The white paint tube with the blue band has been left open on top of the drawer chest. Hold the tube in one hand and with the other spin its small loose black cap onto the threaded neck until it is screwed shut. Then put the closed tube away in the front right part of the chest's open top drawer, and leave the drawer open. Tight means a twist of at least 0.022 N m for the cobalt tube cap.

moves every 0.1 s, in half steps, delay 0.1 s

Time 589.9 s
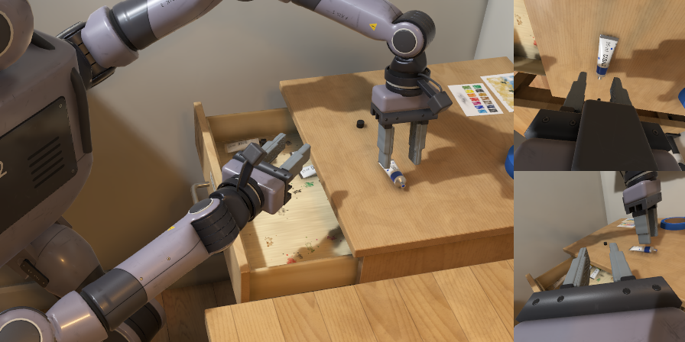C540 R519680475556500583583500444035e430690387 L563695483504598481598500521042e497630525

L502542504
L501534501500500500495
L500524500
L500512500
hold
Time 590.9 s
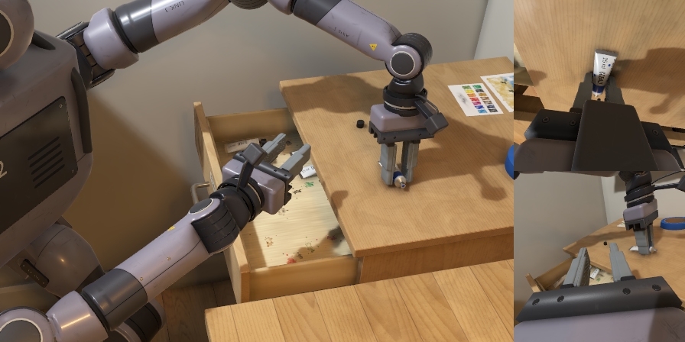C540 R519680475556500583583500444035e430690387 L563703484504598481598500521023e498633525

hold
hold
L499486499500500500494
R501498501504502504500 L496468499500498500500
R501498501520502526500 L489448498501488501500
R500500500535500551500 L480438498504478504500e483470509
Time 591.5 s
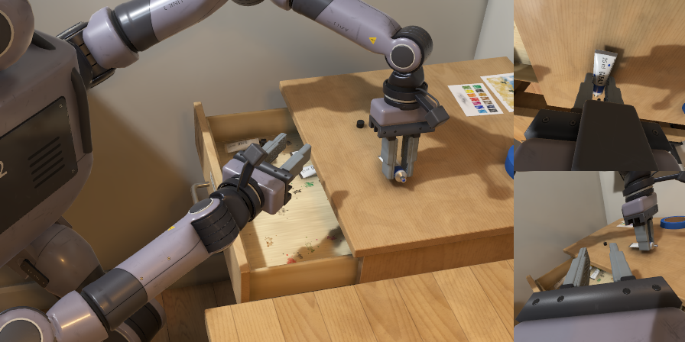C540 R519679476557500582581516444035e430689387 L562695484504598482596501527023e497630525

R501500499545500566500 L467440494506470503500e481470521
R500500500548500572500 L453450492506466503500e477472531
R500502500550500573500 L439464490506464505500e476478535
R500500500550500573500 L433476487506462505500e476478532
R500500500550500573500 L430484487507462504500e479482529
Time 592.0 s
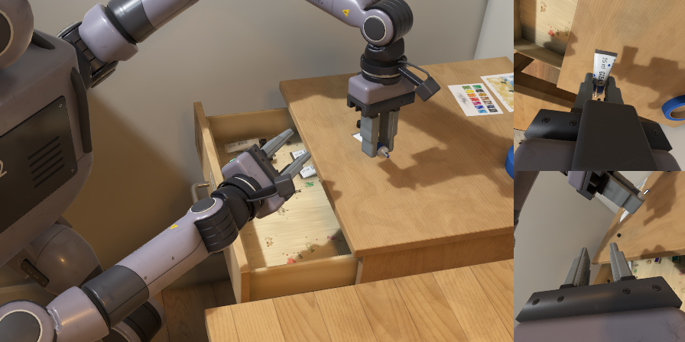C540 R519680476557500582552577464035e431685385 L549685481506599488584502553023e491623533

R500500500548500572500 L429484486506464503500e478482524
R500502500547500570500 L434486489504462504500e479482516
R500500500542500563500 L442486490506462505500e485488511
R501500499527500538500 L456490492504468504500e490492505
L467494494504474504500
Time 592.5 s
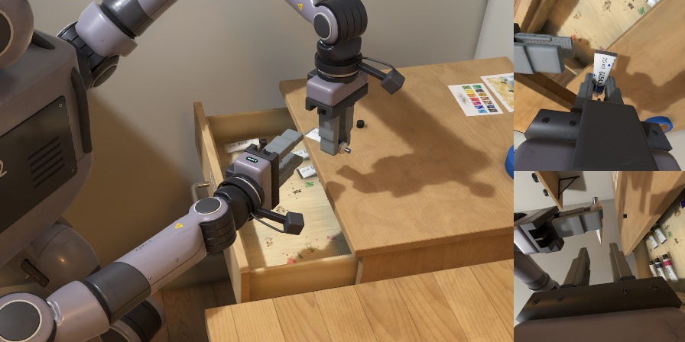C540 R519680475557500582500600500035e432681384 L532681478506600495561500579023e486619537

L483496498502484504500
hold
hold
L500500500500500500500
R499500501500500500494 L497500497
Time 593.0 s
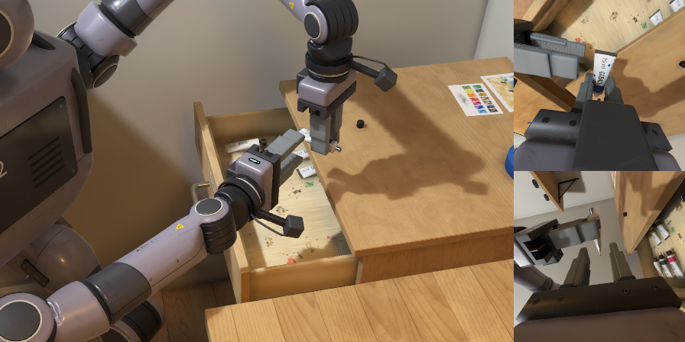C540 R519679476557500582500600500035e432681384 L531681478505600496557501582023e485618537

L489502485e506504497
L480502471e511508494
L476502467e508504488
L476500467e507502487
R500500497500500500495 L479500473e508504488
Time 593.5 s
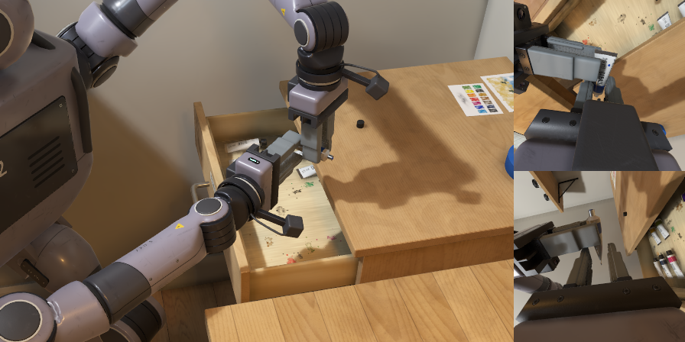C540 R519679476557500582500600500023e432681384 L525681470505600496557500582023e487619535

L488500481e507506493
R500500500 L494500489e506504497
hold
hold
R500502500500500500494
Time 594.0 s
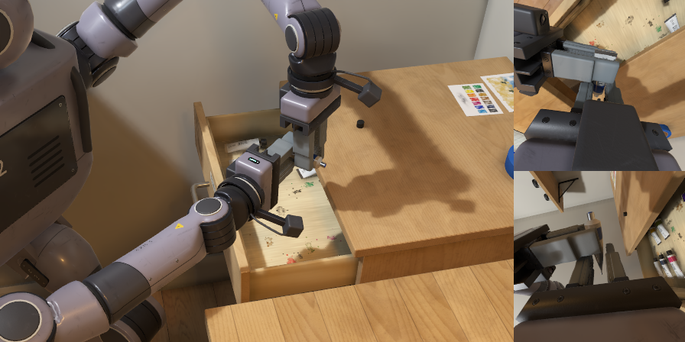C540 R519679476557500582500600500024e432681384 L524681468505600496557501582023e488620534

hold
R500500500500500500494
hold
R500498500500500500496
hold
R500500500500500500496
R500500500500500500504
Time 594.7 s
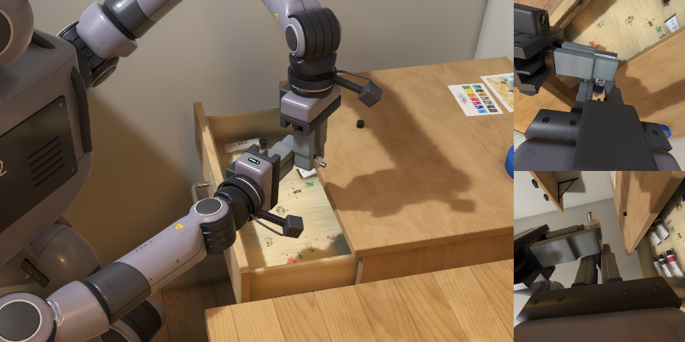C540 R519680476557500582500600500013e432681384 L524681468505600496557501582023e488620534

hold
hold
L500500500500500500512
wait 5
L500488500
L497468500
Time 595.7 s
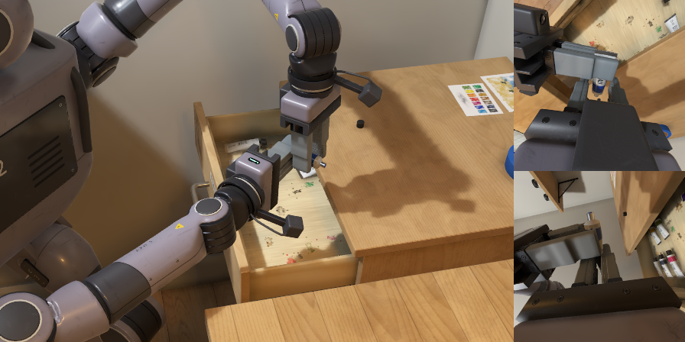C540 R519680476557500582500600500013e432681384 L524679468504600496557501582035e488620534

L505454515500494500500
L517454540500482500500
L531474567501472501500
L540506580500466503500
R500500500493500490500 L546528586500462503500
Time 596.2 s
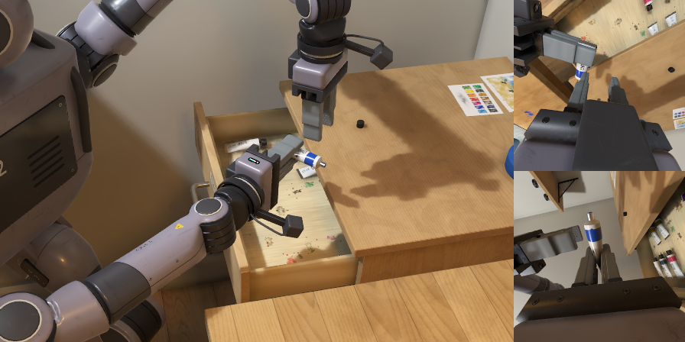C540 R519680476557500582500600499013e432681384 L531674483504600497537502593035e485619541

R500500500480500474500 L548536587502460504500e500534541
R500498500470500456500 L546536586503460503494e502534537
R500500500462500444500 L546536586501460501500
R500500500458500437500 L546536586501460501500
R500500500456500435500 L546538586500462503500
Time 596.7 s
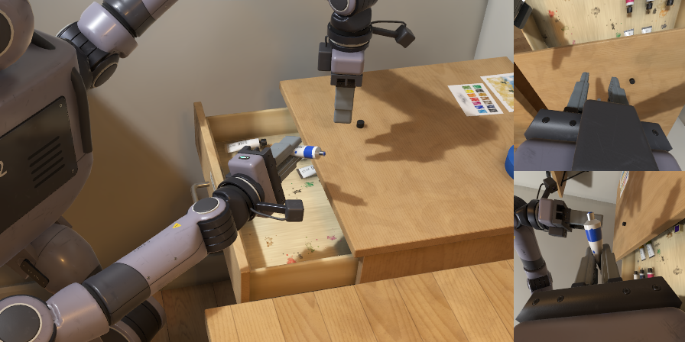C540 R519680475557500582544584469013e432683384 L543684506502600498501502600035e485628550

R500500500455500434500 L545540582502462504500
R500498500455500434500 L541542570503460503500
R500500500456500435500 L534540555501464501500
R500500500456500435500 L524532539501468501500
R500500500459500438500 L515522525501476501500
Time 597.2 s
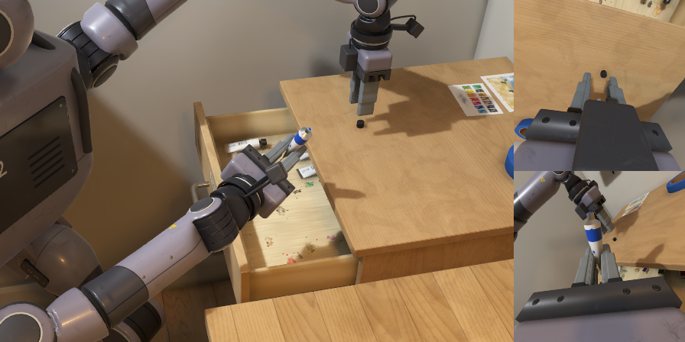C540 R519680475557500582579526445013e431688386 L552694522499600500469500595029e487633552

R500498500464500448500
R499500501476500464500 L501502501500498500497
R499498501488500484500 L500500500500500500497
R500500500
hold
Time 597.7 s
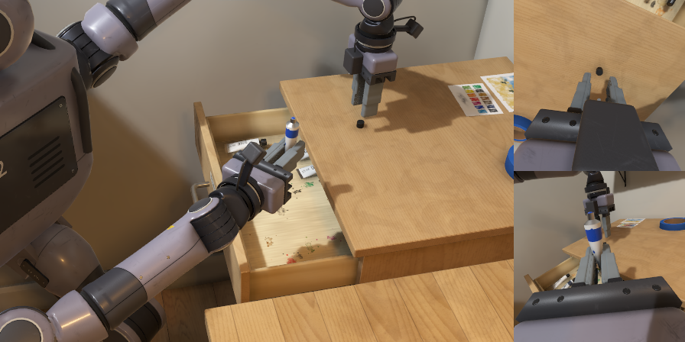C540 R519680476557500582582500443013e430690387 L552694523499600500466500594026e487633552

hold
hold
hold
L499512499500500500494
L499526499
L497534500
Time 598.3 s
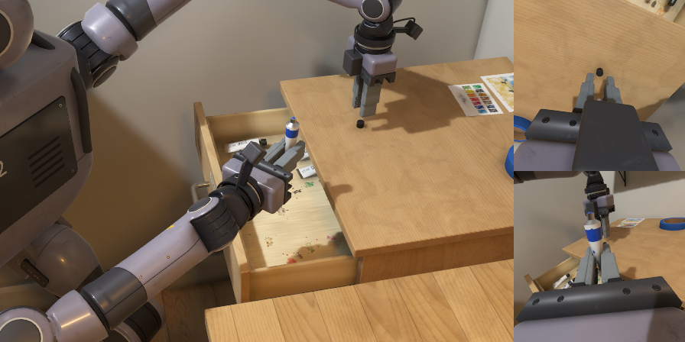C540 R519680476557500582582500443013e430690387 L552698523499600500466500594020e487634552

L497532500e502518510
L497524500e502514507
L500518500
hold
hold
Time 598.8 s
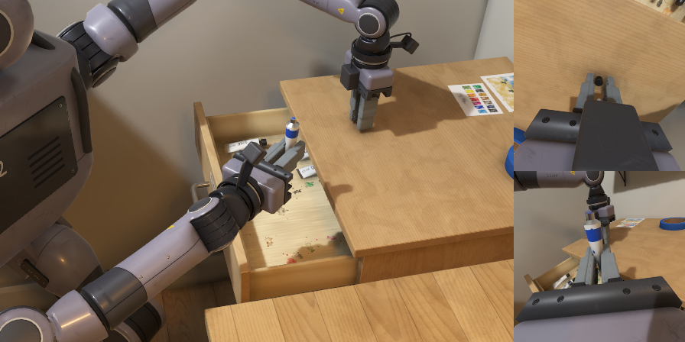C540 R519680476557500582582500443013e430690387 L552703523499600500466500594020e488637553

L500500500
L500500500500500500494
hold
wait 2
L500502500500500500495
hold
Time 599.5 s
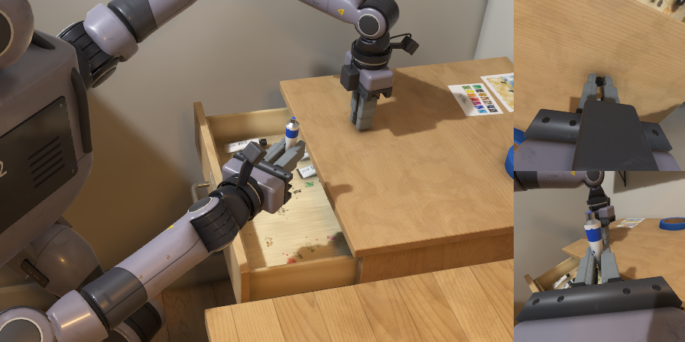C540 R519680476557500582582500443013e430690387 L552703523499600500466500594013e488637553

hold
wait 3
R500500500501500499500 L498478496500490500500
L493452490500480500500
R500498500501500499500 L480426474500474500500
L470416459500470500500
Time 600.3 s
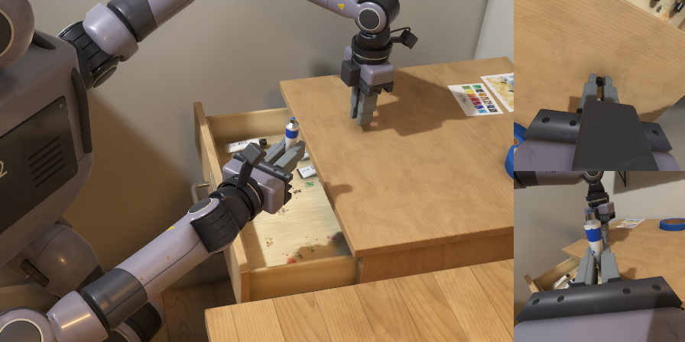C540 R519679476557499582582500443013e430691387 L550694520500600499455500589013e486633553

R500500500500500497500 L459416444500466500500
L452422437500466500500
R500500500500500497500 L448426433501468501500e482458481
L448426433500466503500
L448428433499466501500
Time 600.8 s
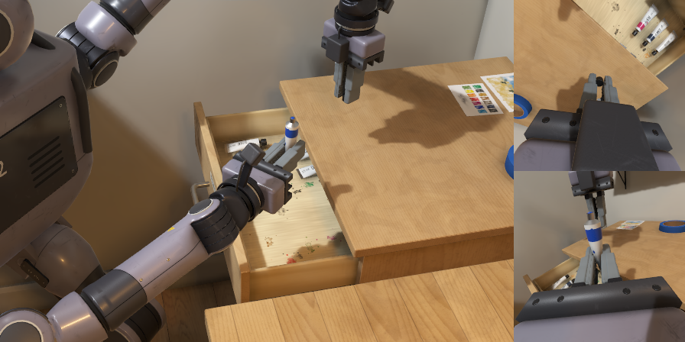C540 R519679476557498582582498443013e430692388 L539674505500600500432500574013e481621548

L447430430500466500500
L446440426500468500500e487462464
L444452422501468501500e496476466
L446474423500466503500e506490470
L452490426499466501500e513500474
